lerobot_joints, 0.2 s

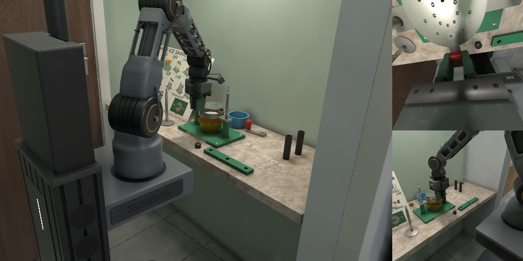R joints -25 21 111 0 48 -154, 438 180 134, -1 0 -100, -1 -100 0, 22. Torso joints 460. Base. Camera -402 -776 591, 60 69 -40, 76 -65 2
{"j1.pos": -25.3, "j2.pos": 21.3, "j3.pos": 111.0, "j4.pos": 0.4, "j5.pos": 48.2, "j6.pos": -154.4, "grip.pos": 23, "t1.pos": 459.6, "forward.pos": 0.0, "left.pos": 0.0, "turn_left.pos": 0.0}

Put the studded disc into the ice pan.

{"j1.pos": -25.1, "j2.pos": 22.4, "j3.pos": 112.1, "j4.pos": 0.8, "j5.pos": 45.7, "j6.pos": -155.3, "grip.pos": 0, "t1.pos": 459.7, "forward.pos": 0.1, "left.pos": 0.0, "turn_left.pos": 0.0}
